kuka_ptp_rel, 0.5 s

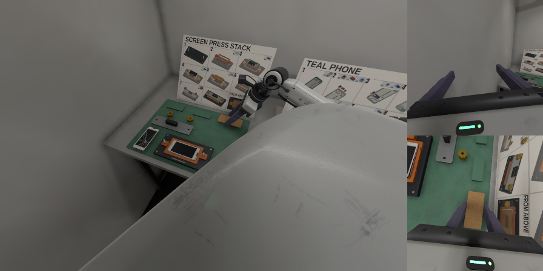R joints -27 54 32 112 -109 76 -24, 390 -460 23, 41 19 -89, 42 -91 0, 51. L joints 6 44 70 134 -80 89 -4, 361 385 427, 91 -41 -11, -41 -91 0, 128. Torso joints 346. Base. Head -42 52. Camera 125 -50 505, 45 -41 -79, -68 -74 0

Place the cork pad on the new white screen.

R: PTP_REL {A1 1.41, A2 3.72, A3 3.64, A4 7.02, A5 2.84, A6 5.95, A7 8.49}
R: GRIP(47.4)
